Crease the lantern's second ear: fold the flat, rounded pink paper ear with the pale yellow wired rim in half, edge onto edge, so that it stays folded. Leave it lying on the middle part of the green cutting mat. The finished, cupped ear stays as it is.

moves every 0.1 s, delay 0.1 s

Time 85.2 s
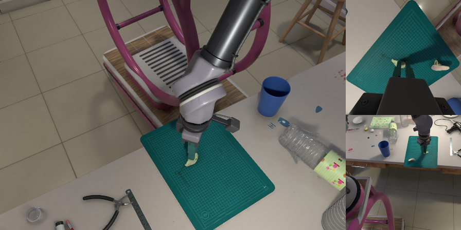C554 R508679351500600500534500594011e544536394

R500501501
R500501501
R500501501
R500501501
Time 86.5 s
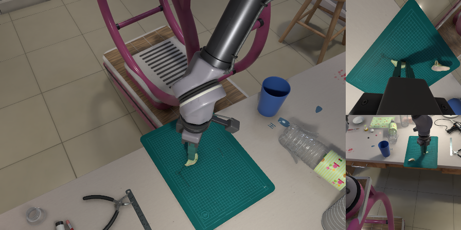C554 R508679351501600500534500594011e544536394

R500488501
R501484500
R500478500499500500516
R500468500
R500457500499500500540
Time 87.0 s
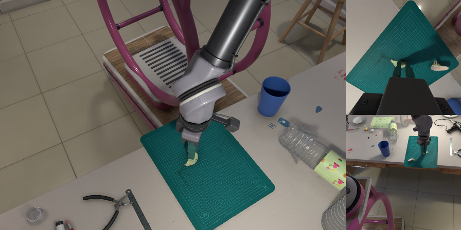C554 R508679351500600501534499594011e545536394

R500510502501500500500
R499516506
hold
hold
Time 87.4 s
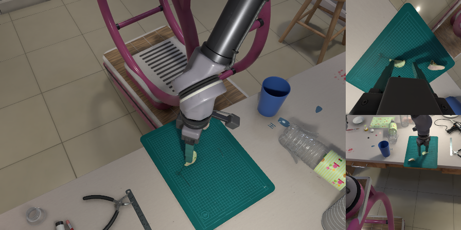C554 R508678353500600501534499594051e545535395

R500499501500500500460
hold
R500499501
hold
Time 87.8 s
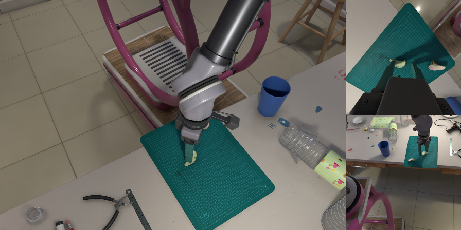C554 R508678353500600501534499594030e545535395

hold
R501498501500500500540
R501497501
R500495501
R500494501
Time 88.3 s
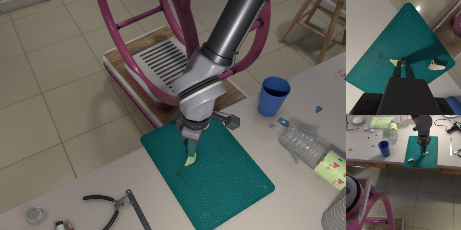C554 R508678352500600502534498594011e545535395

R500493501
R500492502
R500491502
R501490501
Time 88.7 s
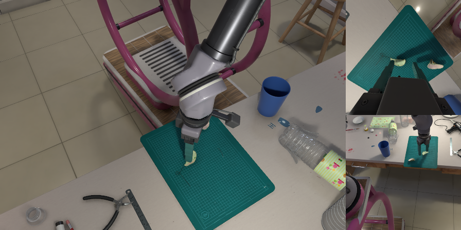C554 R508675353500600502534498594051e545533395

R500489501
R500488501500500500508
R500482501
R500475501500500500514
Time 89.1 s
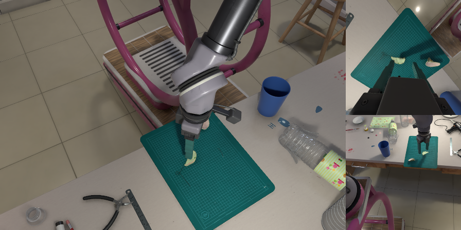C554 R508671353501600502534498594051e546530397

R501471501
R501471502500500500506
R500471502
R500473501
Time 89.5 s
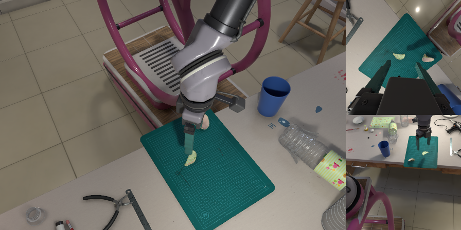C554 R508660353501600501534498594071e547522401

R500479501
R500487501
R500493501
hold
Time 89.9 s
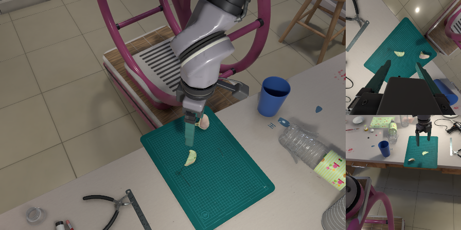C554 R508652353501600502534498594071e547516404

hold
hold
hold
hold
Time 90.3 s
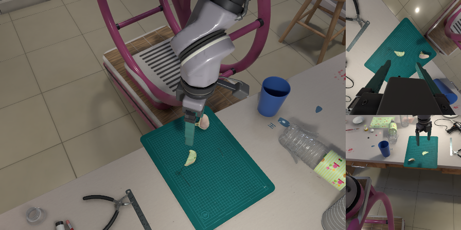C554 R508651352501600502534498594071e547516404

hold
hold
hold
hold
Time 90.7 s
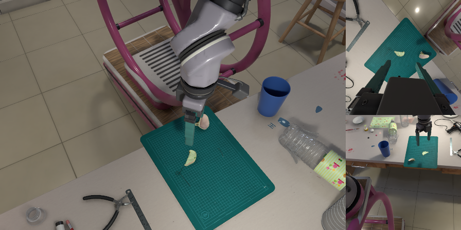C554 R508652352501600502534498594071e548516404

done
